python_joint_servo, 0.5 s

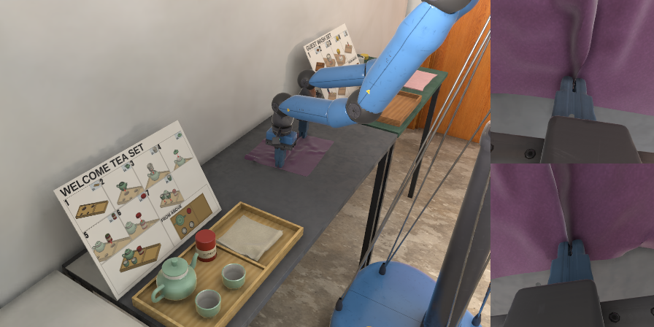R joints -10 24 51 0 -75 -87, 550 -135 13, 0 0 -100, 99 12 0, 3. L joints -15 19 59 0 -78 -68, 518 97 13, 0 0 -100, -99 -13 0, 2. Torso joints 806. Base. Camera -131 1283 863, 47 -70 -54, -83 -56 1
right.servo_j([-0.171, 0.416, 0.893, 0.000, -1.309, -1.519])
right.gripper.move(0.003)
left.servo_j([-0.264, 0.329, 1.028, -0.004, -1.357, -1.178])
left.gripper.move(0.002)
torso.move(0.806)
base.move(0.000, 0.000, 0.000)

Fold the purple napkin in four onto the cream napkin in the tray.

right.servo_j([-0.170, 0.357, 1.114, -0.002, -1.469, -1.529])
right.gripper.move(0.004)
left.servo_j([-0.267, 0.278, 1.229, -0.004, -1.504, -1.172])
left.gripper.move(0.004)
